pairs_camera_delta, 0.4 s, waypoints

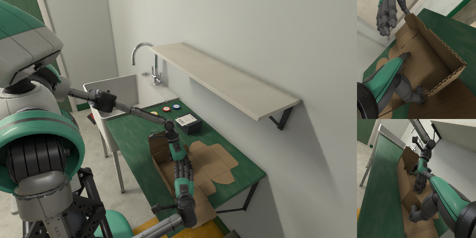R 1 309 858, -5 50 86, -3 -86 50, 96, tips 16 15 107, 27 145 95, 4 154 102, -18 145 98, -39 124 84. L -20 240 1041, -8 74 66, -48 -61 63, 96, tips 16 -15 107, 27 -142 99, 5 -158 97, -18 -144 99, -38 -123 85. Base. Camera 807, 5 -80 -59

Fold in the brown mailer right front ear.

R: position x=+5 y=-19 z=+20 rotation rx=+8.0 ry=-5.3 rz=-2.4 grip=-1 thumb thumb_x=+0 thumb_y=+1 thumb_z=+0 index index_x=+0 index_y=+2 index_z=-3 middle middle_x=-1 middle_y=-1 middle_z=+0 ring ring_x=+0 ring_y=+0 ring_z=+0 | L: position x=-5 y=+11 z=+11 rotation rx=+2.0 ry=-1.2 rz=+1.8 thumb thumb_x=-1 thumb_y=-1 thumb_z=+0 index index_x=-1 index_y=+6 index_z=+6 middle middle_x=+0 middle_y=+3 middle_z=+5 ring ring_x=+0 ring_y=+5 ring_z=+5 little little_x=+0 little_y=+0 little_z=+0 | base forward=+0 left=+0 turn_left=+0.0
